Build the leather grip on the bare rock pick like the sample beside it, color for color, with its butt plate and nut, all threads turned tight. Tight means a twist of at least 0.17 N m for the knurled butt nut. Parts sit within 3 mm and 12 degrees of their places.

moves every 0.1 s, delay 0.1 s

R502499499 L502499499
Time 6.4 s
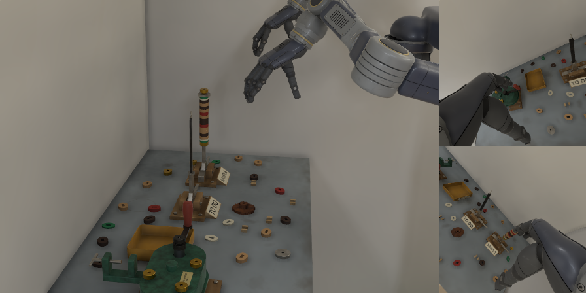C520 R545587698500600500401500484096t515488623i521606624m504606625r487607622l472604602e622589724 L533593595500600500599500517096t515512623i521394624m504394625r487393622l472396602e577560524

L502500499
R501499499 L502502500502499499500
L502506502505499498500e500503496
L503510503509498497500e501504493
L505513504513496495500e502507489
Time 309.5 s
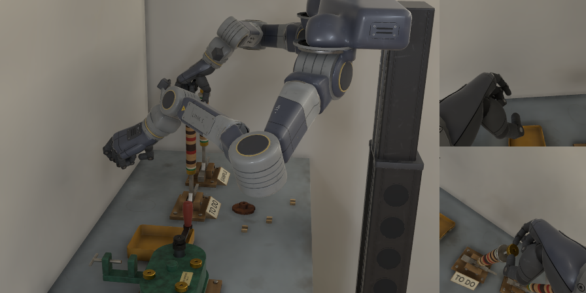C520 R482618650500600500401500514011t517529606i517564608m506545563r490543556l478542551e528579722 L448632586493586550599500515024t516481606i517426608m507457574r490460566l479461559e519598497

R501507500e501500501
R501507500
R501505500
R501503500
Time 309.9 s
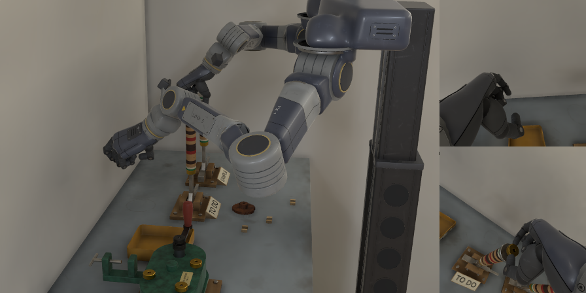C520 R481621650500600500401500514011t517529606i517564608m506545563r490543556l478542551e528580722 L448632586493586550599500515024t516481606i517426608m507457574r490460566l479461559e519598497

R501502500
R501501500
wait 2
Rt500502499i501496499
Rt500501500i500499500
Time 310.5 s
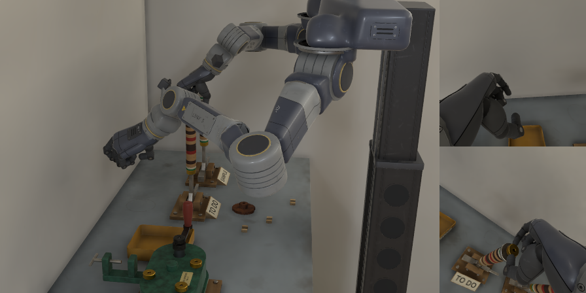C520 R482622650500600500401500514012t517529607i517565609m506545563r490543556l478542551e529580722 L448632586493586550599500515024t516481606i517426608m507457574r490460566l479461559e519598497

Rt500498500i500501500
R501501500t500497500i500503500
Rt500496500i500504500
hold
Rt500499500m500499503r500499502l500499502
Ri500501499m500498507r500498504
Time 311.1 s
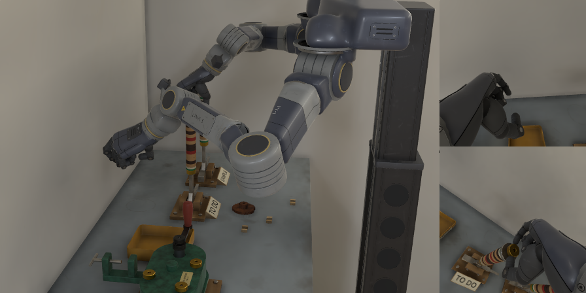C520 R481622650500600500401500514018t517524607i517568609m506545563r490543556l478542551e529580722 L448632586493586550599500515024t516481606i517426608m507457574r490460566l479461559e519598497

R501499500500489500500t500501500m500498507r500497504l501498505
R501499499500469499500i500500499m500499507r500499505l501499504e529499517
R501500500500457499500r500500504l500500503e538494521
R501499501499455500500m500500503r500500504l500500502
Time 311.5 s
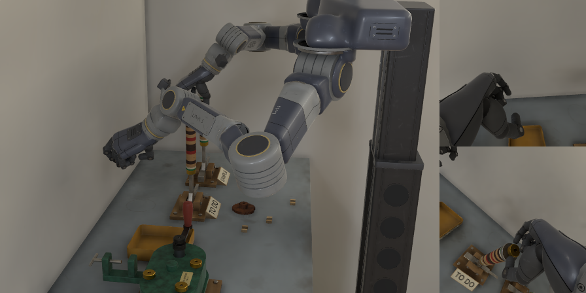C520 R481622650502600501401502484016t517525607i517569608m506543572r490540562l478540556e539579728 L448632586493586550599500515024t516481606i517426608m507457574r490460566l479461559e519598497

R500498500499457501500r500500502
R499498499499458501500r500500502l501500501
R499499499499458500500l501500501
R500500498499456500500
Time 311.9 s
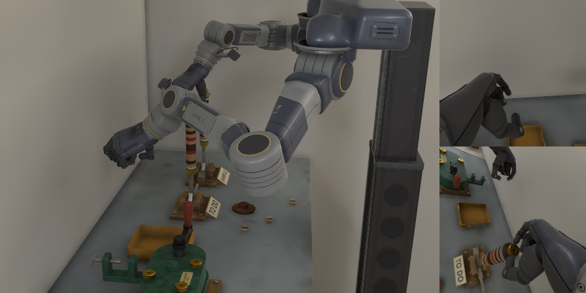C520 R481622650501600501431501427016t517525607i517569607m506543574r490540565l478540558e544582730 L448632586493586550599500515024t516481606i517426608m507457574r490460566l479461559e519598497

R501500498499452501500l500499501e479511489
R502499498499449501500
R502499498500447500500
R502499498500448500500e459496475
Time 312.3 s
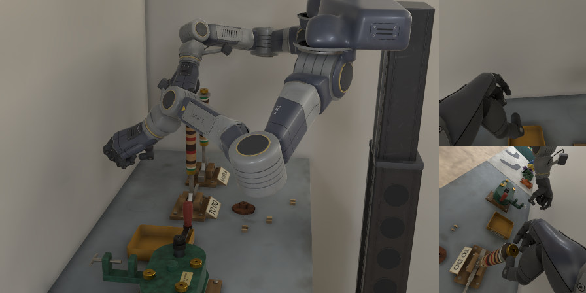C520 R481622649501600500498500400016t517525607i517569607m506543574r490540566l478539559e532586724 L448632586493586550599500515024t516481606i517426608m507457574r490460566l479461559e519598497

R501499499500465500500
hold
hold
R503499500500500501500i500497500
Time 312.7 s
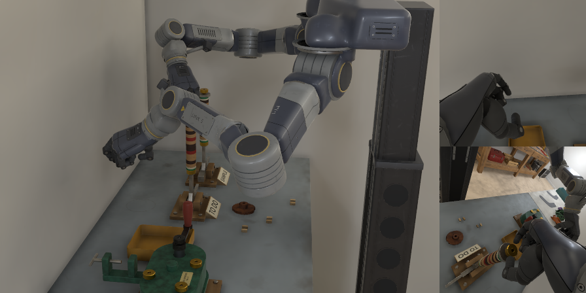C520 R481622649501600500538499407016t517525607i517569607m506543574r490540566l478539559e525585719 L447632586493586550599500515024t516481606i517426608m507457574r490460566l479461559e519598497

Ri500495501
R501500500
Ri500495500
Ri501494500
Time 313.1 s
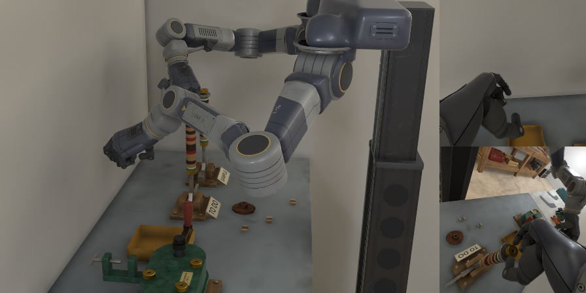C520 R481622649500600500538500408014t517525607i517565608m506543574r490540566l478539559e526585719 L448632586493586550599500515024t516481606i517426608m507457574r490460566l479461559e519598497

Ri501494500
Rt500502499i500499499
Rt500505498i500497497m500500498r500500498l501500499
Rt500507497i501495496m500500497r500500497l501500497
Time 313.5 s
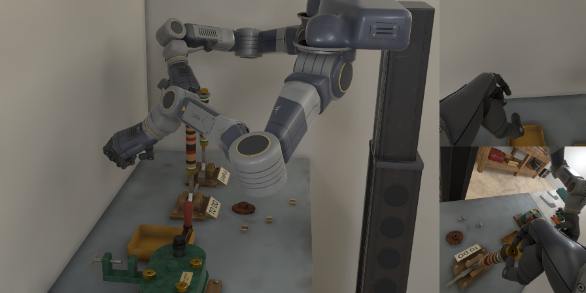C520 R481622649500600500538500407012t517526607i518562608m507543573r490540565l479539559e526585719 L448632586493586550599500515024t516481606i517426608m507457574r490460566l479461559e519598497

Rt500506498m500500497
R501499499500502500500m500500497r500500497l501501497
R501500499500520500500m500500497r500500497
R501500500501541500500m500500497l500501498e530501520
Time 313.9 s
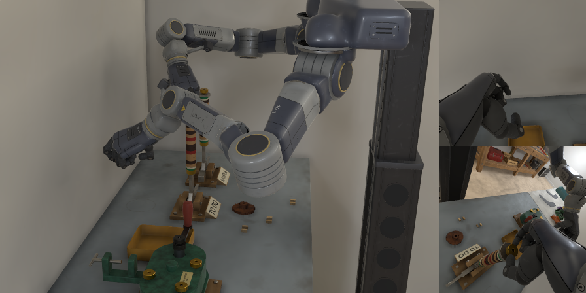C520 R481622649501600500533500406010t517528607i518563608m507543570r490540562l479539556e526585720 L448632586493586550599500515024t516481606i517426608m507457574r490460566l479461559e519598497

R502500500500551500500m500500497r500500497l500500498
R502500500500553500500e535492520
R502500500500549500500m500500497r500501497l500501498
R502500500500545501500
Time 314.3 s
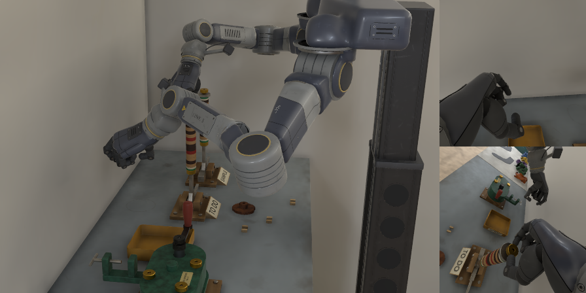C520 R481622650501600500460501408010t517528607i518563608m507543566r490540559l479540553e540584728 L448632587493586550599500515024t516481606i517426608m507457574r490460566l479461559e519598497

R502500499500543501500e508489504
R502500499500542500500m500501498r500501498l500501499
R502500499500543500500
R502500499501544500500
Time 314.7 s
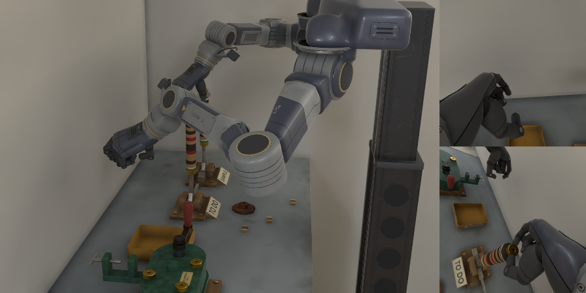C520 R481622650501600500409501458010t516529607i518564608m507544563r490542556l478542551e543578730 L448632587493586550599500515024t516481606i517426608m507457574r490460566l479461559e519598497

R502500499501546500500
R502500499501548500500
R502500499501551500500m500501500r499501500e446497464
R502499499501539501500
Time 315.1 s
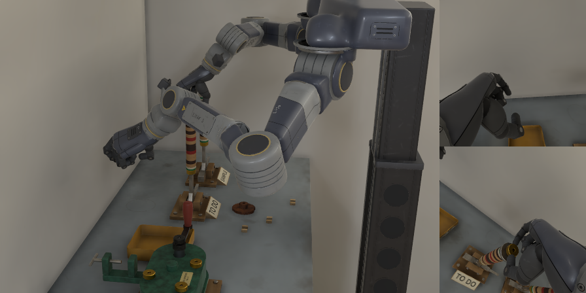C520 R482622651501600499404501529011t516529607i518564608m507544563r490542556l478542551e524576720 L448632586493586550599500515024t516481606i517426608m507457574r490460566l479461559e519598497

R502499498501518501500
hold
hold
Rt502503499
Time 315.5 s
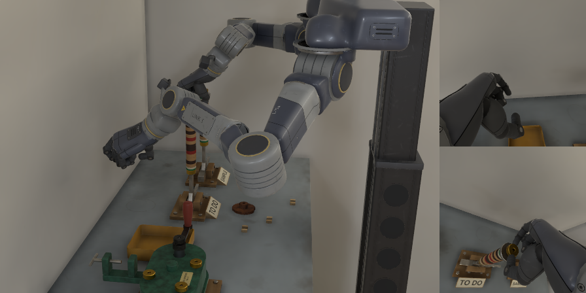C520 R482622651500600500410500544011t516529607i518564608m507545563r490543556l478542551e519576716 L448632587493586550599500515024t516481606i517426608m507457574r490460566l479461559e519598497

Rt501501499i501496499
Rt499500500i500500501
Rt500498500i500502500
R501500499t499497500i499503499
Rt500496500i500503499
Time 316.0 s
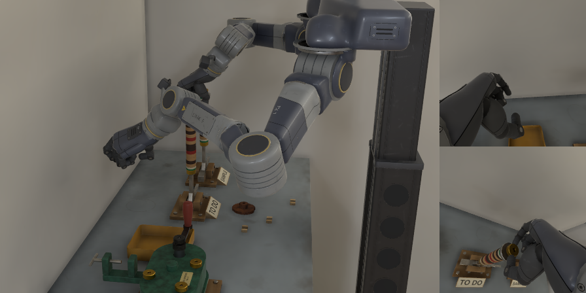C520 R482622650500600500410500544012t516528607i518565609m507545563r490543556l478542551e519576716 L448632586493586550599500515024t516481606i517426608m507457574r490460566l479461559e519598497

Rt500498500
Ri500502500m500499503r500499502l500499502
Rm500499506r501497503l501498503
R501500501500487500500t501500500m500500506r500498506l501497504
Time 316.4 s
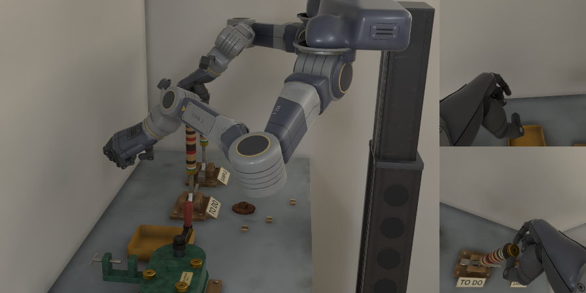C520 R482622650500600500410500543017t516525607i517569608m507544565r490542557l478541552e519576715 L448632586493586550599500515024t516481606i517426608m507457574r490460566l479461559e519598497

R500500500500465500500m500500506r500499504l501499505e535500528
R501499501500454500500i500499500m500499505r500500503
R501498501499453500500m500499504r500500502l500500503e548499529
R500499500499454500500r500500502e541495522
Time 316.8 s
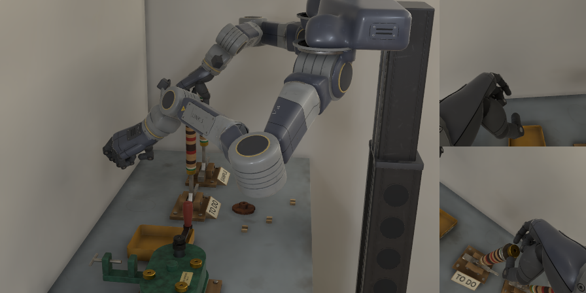C520 R481622650501600501400501503017t517525607i517569608m507544572r490540562l479539557e531576725 L448632586493586550599500515024t516481606i517426608m507457574r490460566l479461559e519598497

R499499499499457501500r500500502
R499499499499459501500r500500502l500500501
R500499499499459500500r500500502
R501499499499459500500
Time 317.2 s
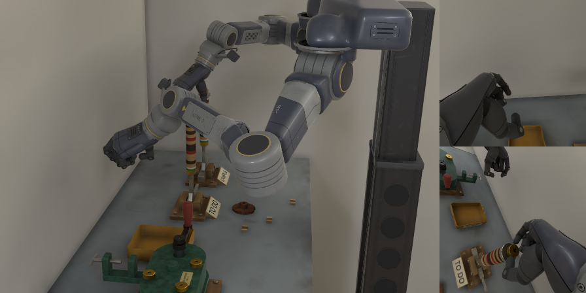C520 R481622650501600501424501435016t517525607i517568608m507543574r490540565l478539559e545578731 L448632586493586550599500515024t516481606i517426608m507457574r490460566l479461559e519598497

R501499499499457501500
R501500499500453500500e476512488
R501500498500449500500
R501499498499448500500
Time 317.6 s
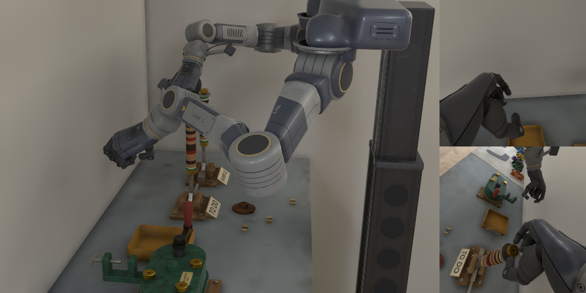C520 R481622650501600500472501404016t517525607i517568608m507543574r490540566l478539560e540582728 L448632586493586550599500515024t516481606i517426608m507457574r490460566l479461559e519598497

R502499498499454500500e465499478
R502499499500474501500
R502499500500492501500
Rt500501499
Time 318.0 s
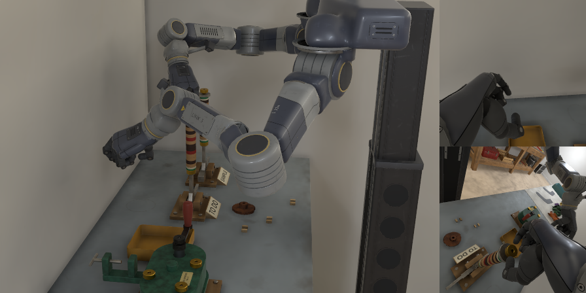C520 R481622649501600500533499406016t517525607i517568608m507543574r490540566l478539560e527583721 L447632586493586550599500515024t516481606i517426608m507457574r490460566l479461559e519598497

Ri500495500
hold
Ri501494500
Ri501494499
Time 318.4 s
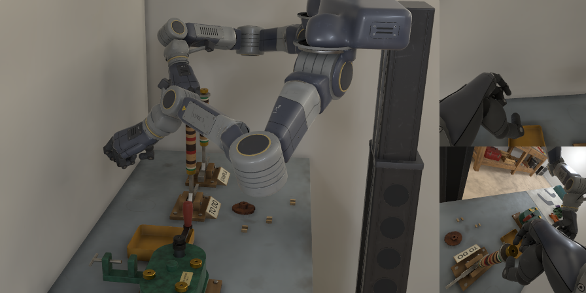C520 R481622649500600499534499406014t517525606i517565608m507543574r490540566l478539560e527583720 L448632586493586550599500515024t516481606i517426608m507457574r490460566l479461559e519598497

Ri500497499
Rt500503500r500500499
Rt501505499i501497498m500500498r500500497l501500498
Rt500507498i501494497m500500497
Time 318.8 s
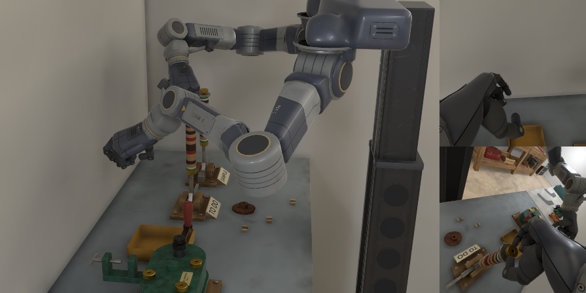C520 R481622649500600499534499406012t517526607i518562608m507543574r490540566l478539560e527583720 L448632586493586550599500515024t516481606i517426608m507457574r490460566l479461559e519598497

R501500500501506500500m500500497r500500497l501501497
R501500500501526500500m500500497r500500497
R501500500500545500500m500500497r500500497l501500498e533499521
R501500501500552500500m500500497r500500497l500500498
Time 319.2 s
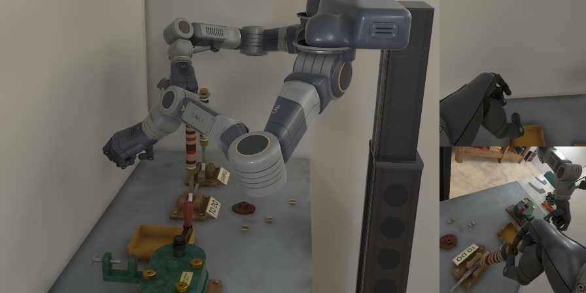C520 R481622649501600500508500400010t517528607i518563608m507543570r490540562l479540556e530584723 L448632586493586550599500515024t516481606i517426608m507457574r490460566l479461559e519598497

R501500500500551500500
R501500500500547500500t501504498m500500497r500501497l500500498e523482512
R502500500500543501500
R502500500501541501500m500500497r500501498l500501498e503485502
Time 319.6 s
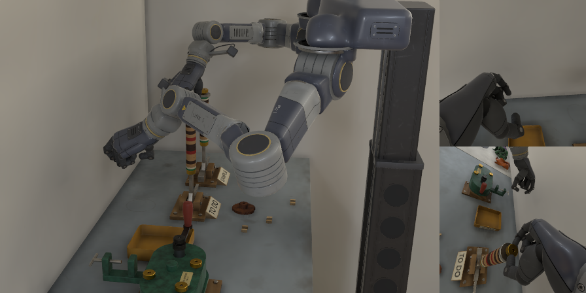C520 R481622650501600500439501421010t517528607i518563608m507544566r490540559l479540554e544579730 L448632586493586550599500515024t516481606i517426608m507457574r490460566l479461559e519598497

R502501499500541500500
R502501499500541500500
R502500499501543500500i501493497m500501499r499501499l500501499
R502500499501545500500
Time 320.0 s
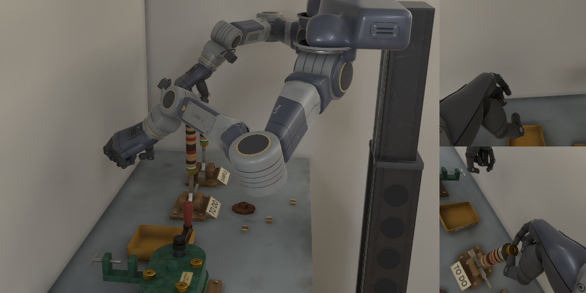C520 R481622650501600500402501480010t517529607i518563608m507544564r490541557l478541552e538573729 L448632587493586550599500515024t516481606i517426608m507457574r490460566l479461559e519598497

R502501499501548500500e450493471
R502500499501551500500m500501499r500502499
R502500499501537500500
R502500498501516500500
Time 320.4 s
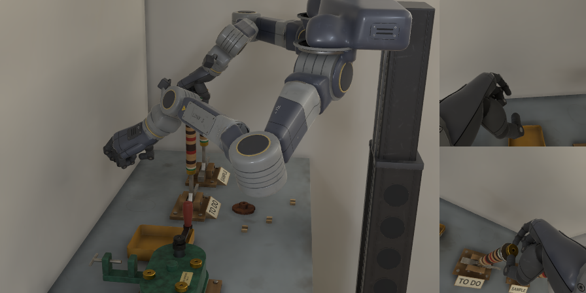C520 R482622650500600499410500544011t516529607i518564608m507545563r490543556l478542551e520572716 L448632586493586550599500515024t516481606i517426608m507457574r490460566l479461559e518598497

hold
hold
R501500499t501503498i501493497
Rt500501499i500497499
